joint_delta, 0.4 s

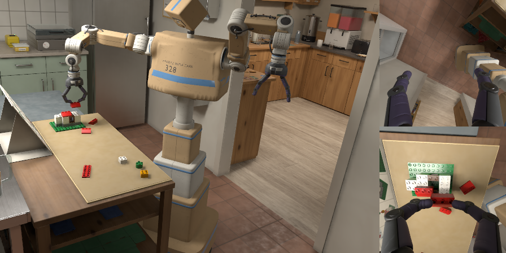R joints 116 76 -124 99 -81 5 -35, 312 -520 141, 0 0 -100, -83 56 0, 34, tips 0 -27 130, 0 25 131. L joints 137 -2 93 94 84 46 -94, 300 501 382, 0 0 -100, 0 -100 0, 126, tips 0 75 146, 0 -74 147. Torso joints 597. Base. Camera 1838 671 831, -87 -30 -38, -36 93 9

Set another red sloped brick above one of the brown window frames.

R483502496502519492501485t500508496i500487494 L500500500501500500500500 B500500500
